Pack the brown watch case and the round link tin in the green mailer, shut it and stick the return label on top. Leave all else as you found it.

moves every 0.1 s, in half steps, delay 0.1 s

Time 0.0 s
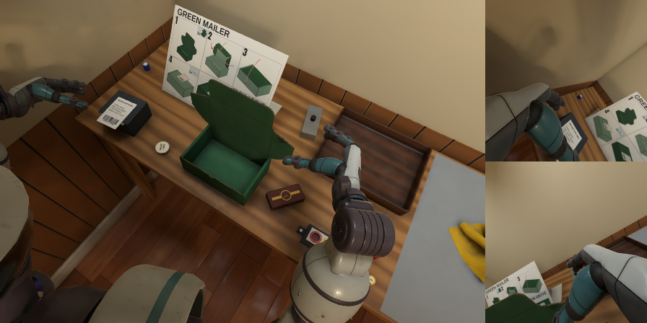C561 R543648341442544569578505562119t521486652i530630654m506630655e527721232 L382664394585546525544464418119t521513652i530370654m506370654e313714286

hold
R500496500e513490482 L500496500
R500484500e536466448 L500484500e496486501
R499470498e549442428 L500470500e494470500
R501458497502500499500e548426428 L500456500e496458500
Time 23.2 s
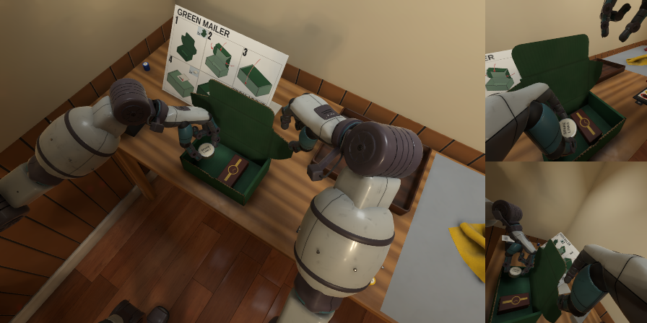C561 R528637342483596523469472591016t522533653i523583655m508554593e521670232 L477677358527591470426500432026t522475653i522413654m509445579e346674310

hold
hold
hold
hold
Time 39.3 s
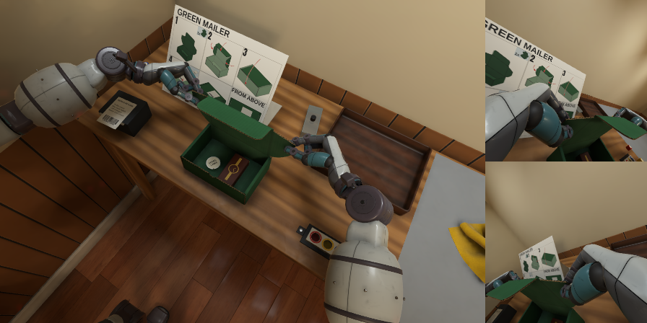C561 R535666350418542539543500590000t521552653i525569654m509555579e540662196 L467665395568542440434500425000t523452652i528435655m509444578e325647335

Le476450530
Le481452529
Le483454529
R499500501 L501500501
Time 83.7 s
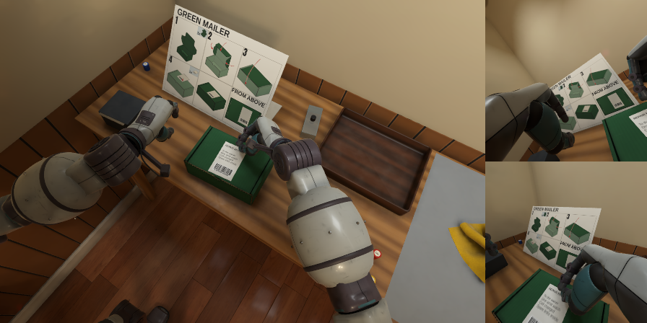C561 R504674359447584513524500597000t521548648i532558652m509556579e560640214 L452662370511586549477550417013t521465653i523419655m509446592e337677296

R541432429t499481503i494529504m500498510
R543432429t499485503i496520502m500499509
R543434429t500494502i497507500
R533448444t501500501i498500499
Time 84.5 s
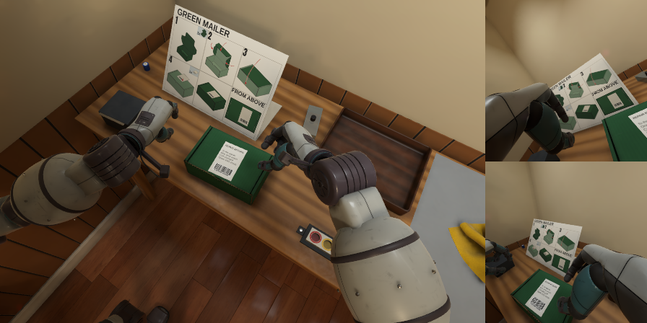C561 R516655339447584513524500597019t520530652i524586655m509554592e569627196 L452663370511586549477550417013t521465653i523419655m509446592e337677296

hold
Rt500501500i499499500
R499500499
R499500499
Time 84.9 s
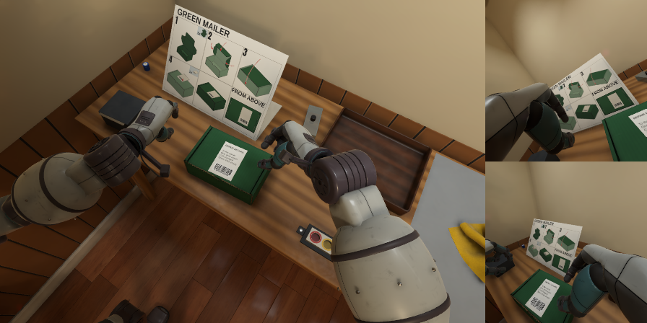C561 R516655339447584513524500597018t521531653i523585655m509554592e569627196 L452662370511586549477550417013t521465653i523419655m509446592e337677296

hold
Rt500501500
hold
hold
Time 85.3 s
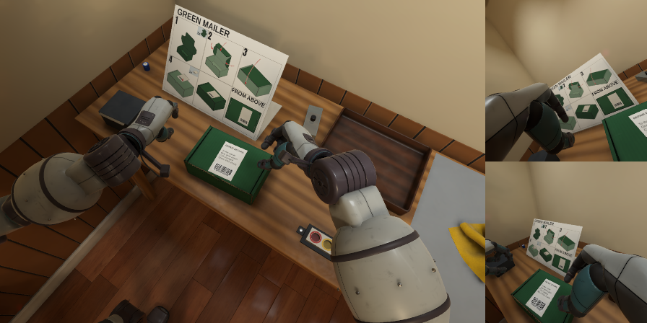C561 R516654339447584513524500597017t521532653i523585655m509554592e569627196 L452663370511586549477550417013t521465653i523419655m509446592e337677296

hold
hold
hold
hold
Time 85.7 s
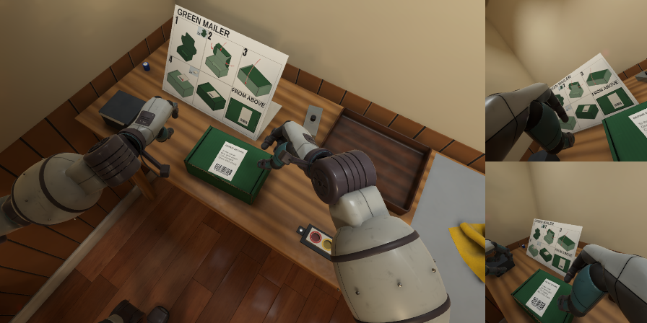C561 R516654339447584513524500597016t521532653i523585655m509554592e569627196 L452663370510586549477550417013t521465653i523419655m509446592e337677296

done
